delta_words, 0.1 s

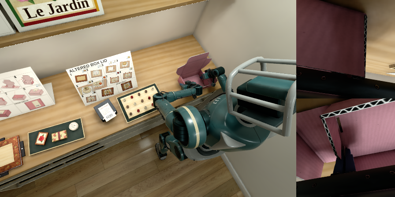R 559 1036 667, -14 93 34, -92 0 -38, 2. L 376 1032 588, -25 74 63, -93 0 -38, 10. Base. Camera 1063, 9 91 40, 100 -9 0

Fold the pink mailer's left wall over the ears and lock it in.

R left 1 down 6 tipnear 1 close 2 L left 2 down 20 away 2 tipaway 4 tipleft 2 close 3
